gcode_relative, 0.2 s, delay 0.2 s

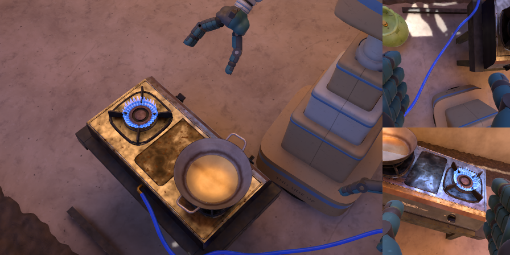R 324 -464 809, 82 -10 -57, 4 -97 23, 144, tips 0 -87 181, 43 83 184, 14 83 184, -14 83 184, -43 83 184. L 531 233 815, 32 -30 -90, -18 -95 25, 144, tips 0 87 181, 43 -83 184, 14 -83 184, -14 -83 184, -43 -83 184. Camera 1132 78 1982, -39 -31 -87, -60 80 -1

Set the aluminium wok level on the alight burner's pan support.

T1 G91 G1 X21.7 Y17.1 Z-7.4 A5.7 B4.6 C-0.9 S114.8
T1 M100 (thumb) 0.0 6.2 -0.4
T1 M100 (index) 0.0 -5.5 -0.9
T1 M100 (middle) 0.0 -5.5 -0.9
T1 M100 (ring) 0.0 -5.5 -0.9
T1 M100 (little) 0.0 -5.5 -0.9
T2 G91 G1 X16.6 Y-25.4 Z-2.7 A-0.7 B-0.4 C-2.2 S113.1
T2 M100 (thumb) 0.0 -5.3 1.0
T2 M100 (index) 0.0 6.2 0.1
T2 M100 (middle) 0.0 6.2 0.1
T2 M100 (ring) 0.0 6.2 0.1
T2 M100 (little) 0.0 6.2 0.1
